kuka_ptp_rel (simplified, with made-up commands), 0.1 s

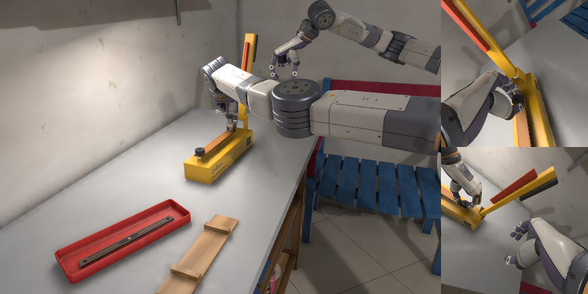R joints 93 56 -71 101 -109 84 -138, 600 -274 224, 0 0 -100, 100 3 0, 44, tips 15 17 125, 24 76 125, 6 76 125, -10 40 66, -22 39 60. L joints 87 -2 -77 32 102 -66 -44, 704 -74 95, 0 -1 -100, -30 96 -1, 17, tips 21 -28 124, 23 -61 125, 5 -59 125, -9 -40 58, -21 -40 53. Torso joints 585. Base. Camera 225 806 475, 46 -78 -41, -87 -50 -3

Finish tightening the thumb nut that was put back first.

R: GRIP(44.4)
L: PTP_REL {A1 0.04, A2 -0.04, A3 0.02, A4 -0.07, A5 0.01, A6 -0.04, A7 -0.01}
L: GRIP(2.2)
L: SET_thumb({thumb_x 4.4, thumb_y 8.0, thumb_z 3.0})
L: SET_index({index_x 0.7, index_y -4.5, index_z 1.7})
L: SET_middle({middle_x -0.2, middle_y -4.5, middle_z 2.2})
L: SET_ring({ring_x 0.9, ring_y 0.4, ring_z -0.3})
